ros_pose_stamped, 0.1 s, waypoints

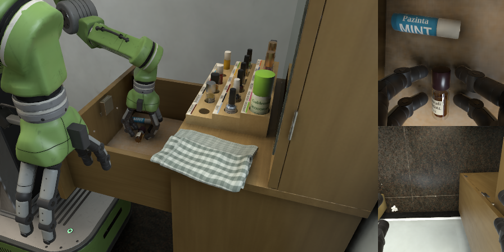R 454 -362 212, 0 0 -100, 0 100 0, 126, tips 19 -74 146, 18 74 147, -18 74 146, -18 -74 147. L 360 59 17, -13 -3 -99, 98 18 -13, 30, tips 18 23 146, 18 -23 146, -18 -23 146, -18 23 146. Base. Camera 725 -613 564, -24 78 -57, 95 30 1
right_pose: {position: {x: 0.4544, y: -0.3615, z: 0.2117}, orientation: {x: -0.001, y: -1.000, z: -0.001, w: 0.000}}
right_gripper: {position: 0.1261}
right_thumb: {thumb_x: 0.0186, thumb_y: -0.0744, thumb_z: 0.1464}
right_index: {index_x: 0.0184, index_y: 0.0739, index_z: 0.1466}
right_middle: {middle_x: -0.0184, middle_y: 0.0736, middle_z: 0.1464}
right_ring: {ring_x: -0.0184, ring_y: -0.0741, ring_z: 0.1466}
left_pose: {position: {x: 0.3597, y: 0.0589, z: 0.0175}, orientation: {x: -0.640, y: -0.766, z: 0.053, w: 0.039}}
left_gripper: {position: 0.0298}
left_thumb: {thumb_x: 0.0184, thumb_y: 0.0230, thumb_z: 0.1462}
left_index: {index_x: 0.0184, index_y: -0.0228, index_z: 0.1464}
left_middle: {middle_x: -0.0184, middle_y: -0.0231, middle_z: 0.1465}
left_ring: {ring_x: -0.0184, ring_y: 0.0232, ring_z: 0.1463}
base: {forward: 0.0000, left: 0.0000, turn_left: 0.000}

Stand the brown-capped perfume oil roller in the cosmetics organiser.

right_pose: {position: {x: 0.4544, y: -0.3618, z: 0.2114}, orientation: {x: -0.001, y: -1.000, z: -0.002, w: 0.000}}
right_thumb: {thumb_x: 0.0180, thumb_y: -0.0744, thumb_z: 0.1459}
right_index: {index_x: 0.0184, index_y: 0.0742, index_z: 0.1465}
right_middle: {middle_x: -0.0184, middle_y: 0.0739, middle_z: 0.1463}
right_ring: {ring_x: -0.0184, ring_y: -0.0740, ring_z: 0.1462}
left_pose: {position: {x: 0.3591, y: 0.0590, z: 0.0172}, orientation: {x: -0.634, y: -0.770, z: 0.053, w: 0.040}}
left_gripper: {position: 0.0277}
left_thumb: {thumb_x: 0.0184, thumb_y: 0.0212, thumb_z: 0.1462}
left_index: {index_x: 0.0184, index_y: -0.0208, index_z: 0.1464}
left_middle: {middle_x: -0.0184, middle_y: -0.0212, middle_z: 0.1465}
left_ring: {ring_x: -0.0184, ring_y: 0.0213, ring_z: 0.1463}
base: {forward: -0.0002, left: 0.0001, turn_left: 0.000}
